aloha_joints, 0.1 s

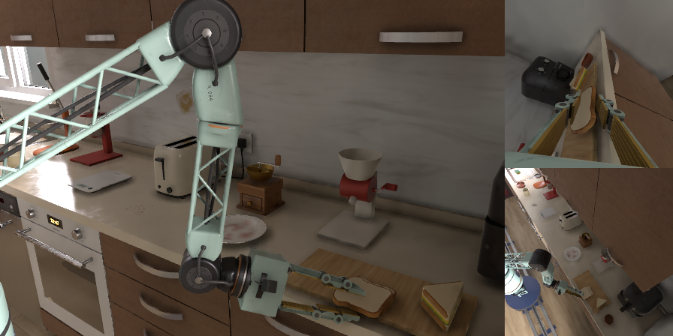R joints 47 56 134 5 -82 72, 590 -637 47, 58 -75 -31, -44 3 -90, 42. Torso joints 171. Base. Camera -175 -943 636, 76 56 -32, 59 -81 -2
[0.814, 0.983, 2.335, 0.092, -1.433, 1.257, 0.24, 0.171, 0.000, 0.000, 0.000]

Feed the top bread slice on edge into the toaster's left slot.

[0.802, 0.972, 2.323, 0.104, -1.410, 1.258, 0.17, 0.171, 0.000, 0.000, 0.000]
